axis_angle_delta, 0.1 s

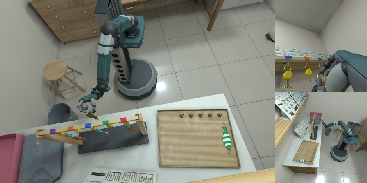R -52 -759 1124, 31 -95 8, -69 -16 71, 8, tips 18 29 106, 18 61 108, 6 44 67. Base. Camera 330 -932 1908, -14 38 -91, 99 13 -10

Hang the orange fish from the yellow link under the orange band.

position: -1.1 -3.7 2.2; rotation: 0.95 0.14 -0.28 1.3; gripper: 0.6; thumb: 0.0 0.1 -0.1; index: 0.1 -0.3 -0.2; middle: 0.0 0.0 0.0
base: 0.0 0.0 0.0
